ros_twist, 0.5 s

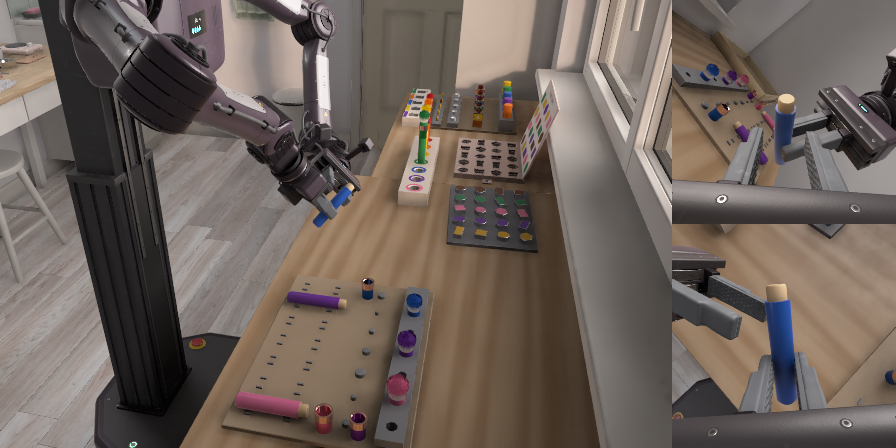R 373 -43 122, 37 43 -82, 76 -66 0, 19. L 382 17 131, 26 -96 7, -66 -12 74, 38. Base. Camera 626 -1067 692, -19 85 -50, 98 22 0

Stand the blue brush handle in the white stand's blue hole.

right_twist: {linear: {x: 0.000, y: 0.000, z: 0.000}, angular: {x: 0.00, y: 0.00, z: 0.00}}
right_gripper: {position: 0.000}
left_twist: {linear: {x: 0.005, y: -0.022, z: 0.001}, angular: {x: -0.01, y: 0.01, z: 0.00}}
left_gripper: {position: 0.038}
cmd_vel: {linear: {x: 0.000, y: 0.000}, angular: {z: 0.000}}
